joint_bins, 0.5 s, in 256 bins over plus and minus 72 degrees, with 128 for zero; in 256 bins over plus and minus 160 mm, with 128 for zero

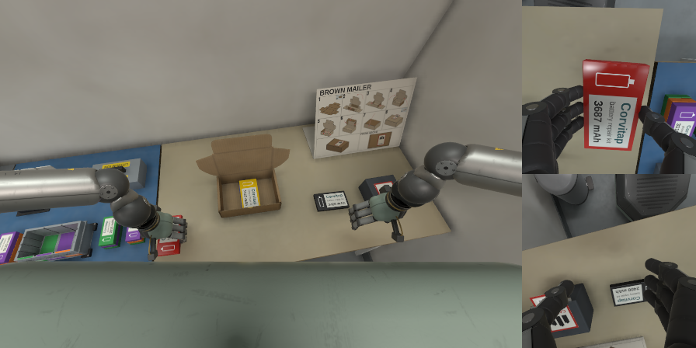R joints 80 74 -112 125 -64 -20 46, 333 -349 153, 0 1 -100, -1 100 1, 92, tips 0 -56 145, 23 54 147, 0 54 147, -23 54 147. L joints 73 66 -118 126 -56 -31 59, 297 301 104, 1 0 -100, -11 99 0, 67, tips 0 46 145, 23 -38 146, 0 -39 147, -23 -39 147. Torso joints 904. Base. Head 0 60. Camera 121 0 814, 50 0 -87, 0 -100 0

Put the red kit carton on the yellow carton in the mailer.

128 128 128 128 128 128 128 187 128 128 128 128 128 128 128 128 128 128 128 128 138 105 133 126 113 137 155 106 128 128 128 128 128 128 128 128 128 128 128 128 127 128 128 128 128 128
